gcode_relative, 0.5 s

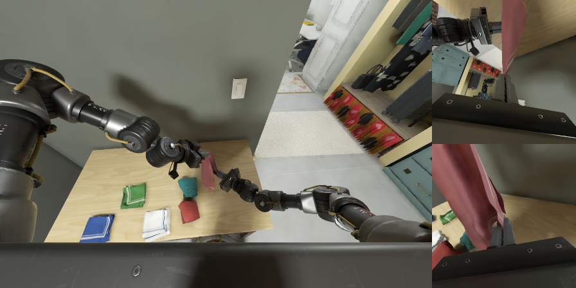R 490 0 908, 62 74 -28, 77 -64 0, 2. L 463 44 1129, 46 -54 -70, 77 64 0, 2. Base. Head 0 52. Camera 125 0 1629, 61 0 -79, 0 -100 0

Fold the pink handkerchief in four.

T1 G91 G1 X-0.2 Y-17.0 Z6.5 A-4.0 B1.1 C2.8 S0.3
T2 G91 G1 X-0.9 Y0.1 Z-1.6 A0.0 B0.0 C-1.8 S0.0
